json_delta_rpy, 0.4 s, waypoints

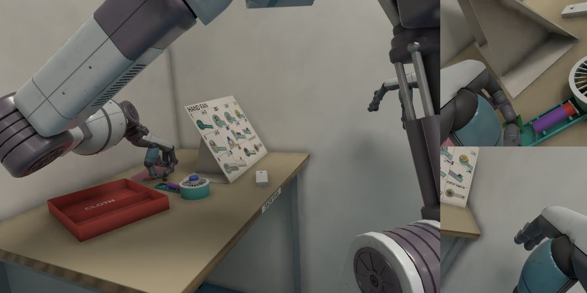R 512 -396 180, 34 5 -94, 93 15 34, 119, tips 21 -14 152, 30 130 154, 6 130 154. L 661 359 39, 1 0 -100, -64 77 -1, 0, tips 24 -44 133, 27 -71 135, 9 -55 79. Base. Camera -432 378 358, 96 -20 -21, -22 -97 -8

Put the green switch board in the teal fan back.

{"right": {"position": {"x": 0.0, "y": 0.6, "z": 0.7}, "thumb": {"thumb_x": 0.0, "thumb_y": 0.1, "thumb_z": 0.0}, "index": {"index_x": 0.0, "index_y": -0.1, "index_z": 0.0}, "middle": {"middle_x": 0.0, "middle_y": -0.1, "middle_z": 0.0}}, "left": {"position": {"x": -3.0, "y": 4.8, "z": -18.0}, "rotation": {"roll": 0.0, "pitch": 0.1, "yaw": 3.5}, "thumb": {"thumb_x": 0.7, "thumb_y": -4.3, "thumb_z": -2.4}, "index": {"index_x": 0.9, "index_y": 4.8, "index_z": -2.4}, "middle": {"middle_x": 0.0, "middle_y": 0.0, "middle_z": -0.1}}, "base": {"forward": 0.3, "left": 0.3, "turn_left": 0.0}}
